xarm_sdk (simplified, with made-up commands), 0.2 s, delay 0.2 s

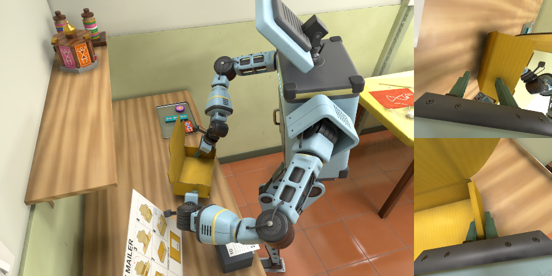R 452 -36 21, 51 -2 -86, -5 -100 -1, 11. L 421 279 74, -1 -79 -61, -1 -61 79, 56. Base. Camera 297 1010 1095, 7 -74 -67, -100 -9 0
right.set_servo_cartesian([452.3, -35.5, 21.2, -179.3, -30.7, -3.3])
right.set_gripper_position(82)
left.set_servo_cartesian([421.0, 279.1, 74.2, 127.9, 0.1, -0.8])
left.set_gripper_position(435)
base.move(0.0, 0.0, 0.0)

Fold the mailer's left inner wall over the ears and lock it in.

right.set_servo_cartesian([454.0, -39.8, 8.7, -179.6, -31.8, -3.2])
left.set_servo_cartesian([420.7, 217.6, 80.9, 124.9, 0.5, -0.9])
